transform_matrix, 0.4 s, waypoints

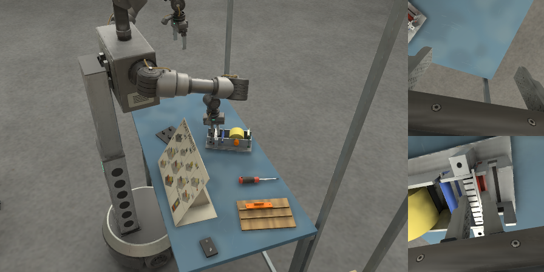R 433 -165 922, 11 -8 -99, -84 52 -14, 15. L 361 140 1333, 0 0 -100, 0 100 0, 110. Base. Camera -248 -1452 2124, 33 69 -64, 91 -42 0
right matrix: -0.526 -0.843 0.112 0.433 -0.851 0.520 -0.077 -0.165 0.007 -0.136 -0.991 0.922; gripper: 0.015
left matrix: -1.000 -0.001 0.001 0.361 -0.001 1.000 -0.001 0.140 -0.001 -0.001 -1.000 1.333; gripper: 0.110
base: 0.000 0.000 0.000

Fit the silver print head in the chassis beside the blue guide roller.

right matrix: -0.526 -0.843 0.112 0.433 -0.851 0.520 -0.077 -0.164 0.006 -0.135 -0.991 0.926; gripper: 0.030
left matrix: -1.000 -0.001 0.000 0.361 -0.001 1.000 -0.001 0.140 0.000 -0.001 -1.000 1.333
